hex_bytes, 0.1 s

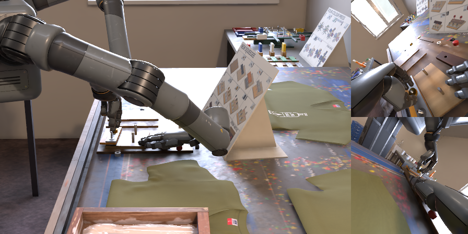R -28 680 1613, -25 95 17, -79 -30 54, 29, tips 58 103 74, 33 143 96, 6 153 102, -22 144 97. L -193 595 1710, 0 100 0, -8 0 -100, 22, tips 17 -27 123, 25 -65 124, 6 -66 124, -13 -42 57. Base. Camera 657, 0 32 95, 100 0 0

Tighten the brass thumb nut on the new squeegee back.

800800800800800800DB28008008008008008008008008008008008007FC8017ED7FC7FD548C1B8008008008037F280080080080080180681F800800800
